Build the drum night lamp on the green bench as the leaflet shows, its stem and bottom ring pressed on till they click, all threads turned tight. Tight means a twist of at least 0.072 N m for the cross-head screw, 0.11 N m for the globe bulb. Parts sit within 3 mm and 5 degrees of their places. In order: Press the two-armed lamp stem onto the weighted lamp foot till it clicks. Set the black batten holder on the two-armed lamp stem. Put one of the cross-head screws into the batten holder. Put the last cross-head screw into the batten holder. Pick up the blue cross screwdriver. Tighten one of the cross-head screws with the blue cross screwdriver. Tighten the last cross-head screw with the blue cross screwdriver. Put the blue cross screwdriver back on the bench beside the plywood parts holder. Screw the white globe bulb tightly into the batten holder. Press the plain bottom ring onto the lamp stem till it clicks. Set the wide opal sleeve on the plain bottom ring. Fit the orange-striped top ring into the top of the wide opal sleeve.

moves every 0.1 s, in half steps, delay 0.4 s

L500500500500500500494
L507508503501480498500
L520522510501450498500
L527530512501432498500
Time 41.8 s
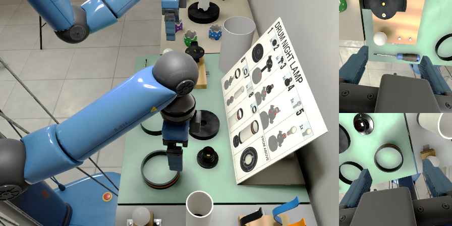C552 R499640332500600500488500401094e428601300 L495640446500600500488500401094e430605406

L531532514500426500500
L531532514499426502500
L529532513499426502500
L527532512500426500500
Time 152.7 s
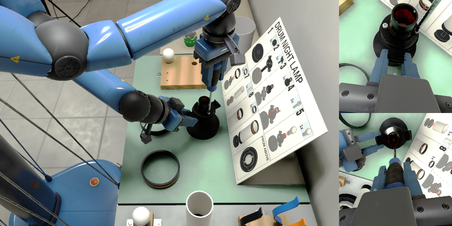C552 R522632378500600502590500544029e452573339 L508672378561571536550500414028e410604399

R500510500501616498500
R500510500501616498500
R501510498501618498500
R501510498501618498500
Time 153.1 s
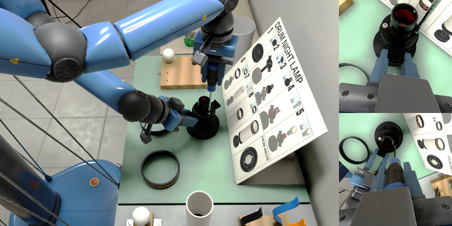C552 R522632378501600501591499458029e451574339 L508672378561571536550500414028e410604399

R501510498501618498500
R500510500501616498500
R500510500499616497500
R500510500499618497500
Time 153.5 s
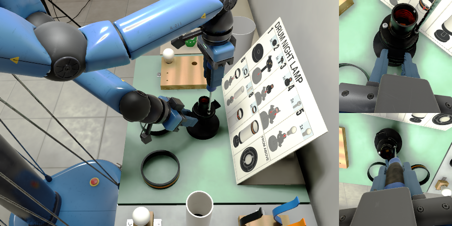C552 R522632378502600499514499401029e451574340 L508672378561571536550500414028e410604399

R501510498502612496500
R501510498501584498500
R503510499499556497500
R501510498499544497500
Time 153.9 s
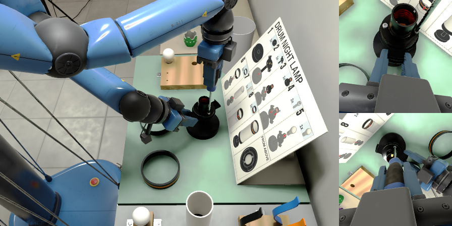C552 R521632378500600497441498419029e451573340 L508672378561571536550500414028e410604399

R501510498499540497500
R501510498499538497500
R501510498499544497500
R501510498499572497500
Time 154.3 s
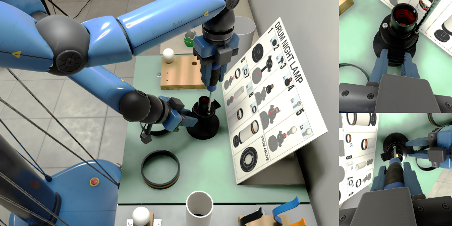C552 R521632378499600497405498468029e452572341 L508672378561571536550500414028e410604399

R501508498499594497500
R501498498499566497500
R501486498499516497500
R501484498501454498500
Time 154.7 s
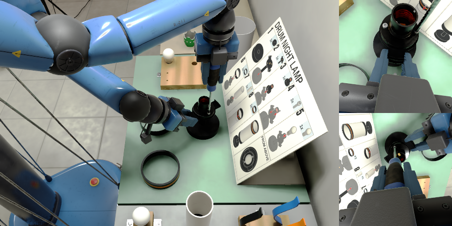C552 R521632378499600498400499499029e452572341 L508672378561571536550500414028e410604399

R498492499500406500500
R498498499497388501500
R500498500500386500500
R502498501500386500500
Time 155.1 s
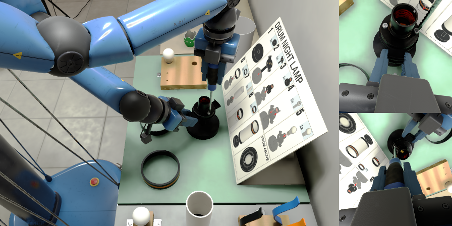C552 R522630378499600498404500529029e452572340 L508672378561570536550500414028e410604399

R502498501500384500500
R500498500499384502500
R498498499499384502500
R500498500500384500500
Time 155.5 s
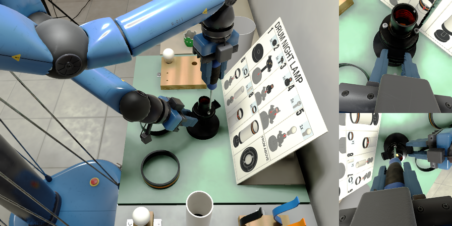C552 R522630378501600498415500448029e451573340 L508672378561570536550500414028e410604399

R500500500500384500500
R500500500500384500500
R499498502500390500500
R499498502500418500500
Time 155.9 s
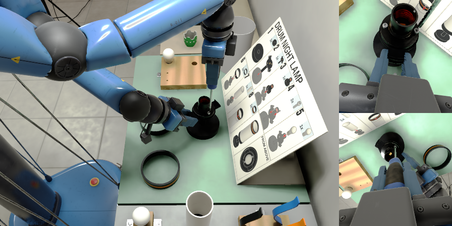C552 R522630378502600499487499401029e451574340 L508672378561570536550500414028e410604399

R499498502500446500500
R500498500500458500500
R500498500500462500500
R500498500500462500500
